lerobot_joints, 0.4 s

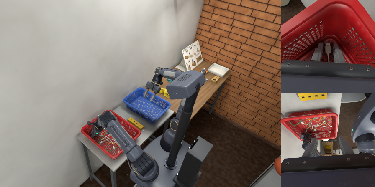R joints 13 4 0 102 14 78 -107, 377 -234 1152, 0 56 -83, -100 0 0, 56. L joints -11 71 -2 73 -69 47 -68, 630 160 825, 31 38 -87, 77 -63 0, 27. Torso joints 574. Base. Camera -246 674 2157, 46 -60 -66, -76 -65 6
{"right_j1.pos": 13.1, "right_j2.pos": 3.8, "right_j3.pos": -0.2, "right_j4.pos": 101.7, "right_j5.pos": 14.0, "right_j6.pos": 78.1, "right_j7.pos": -106.8, "right_grip.pos": 51, "left_j1.pos": -10.6, "left_j2.pos": 71.1, "left_j3.pos": -2.0, "left_j4.pos": 72.5, "left_j5.pos": -68.9, "left_j6.pos": 46.7, "left_j7.pos": -68.2, "left_grip.pos": 24, "t1.pos": 573.8, "forward.pos": 0.0, "left.pos": 0.0, "turn_left.pos": 0.0}

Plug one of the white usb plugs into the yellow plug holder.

{"right_j1.pos": 13.1, "right_j2.pos": 3.9, "right_j3.pos": -0.2, "right_j4.pos": 101.7, "right_j5.pos": 14.0, "right_j6.pos": 78.1, "right_j7.pos": -106.8, "right_grip.pos": 51, "left_j1.pos": -10.6, "left_j2.pos": 71.6, "left_j3.pos": -2.2, "left_j4.pos": 72.3, "left_j5.pos": -69.0, "left_j6.pos": 46.5, "left_j7.pos": -68.0, "left_grip.pos": 24, "t1.pos": 573.8, "forward.pos": -0.1, "left.pos": 0.0, "turn_left.pos": 0.0}
